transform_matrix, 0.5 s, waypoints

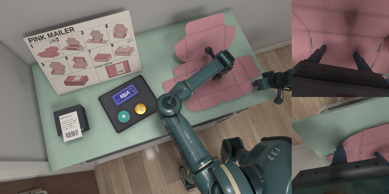R 406 -173 22, 30 10 -95, -7 99 8, 0. L 500 29 15, 9 -1 -100, -6 -100 0, 88. Base. Camera 188 422 958, 29 -7 -95, -25 -97 0
right matrix: -0.951 -0.072 0.300 0.406 -0.045 0.994 0.098 -0.173 -0.305 0.079 -0.949 0.022; gripper: 0.000
left matrix: 0.994 -0.058 0.089 0.500 -0.058 -0.998 -0.006 0.029 0.089 0.001 -0.996 0.015; gripper: 0.088
base: 0.000 0.000 0.000

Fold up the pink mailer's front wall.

right matrix: -0.960 -0.068 0.271 0.406 0.075 0.870 0.487 -0.158 -0.269 0.488 -0.831 0.042
left matrix: 0.995 -0.052 0.086 0.500 -0.051 -0.999 -0.012 0.029 0.087 0.007 -0.996 0.004
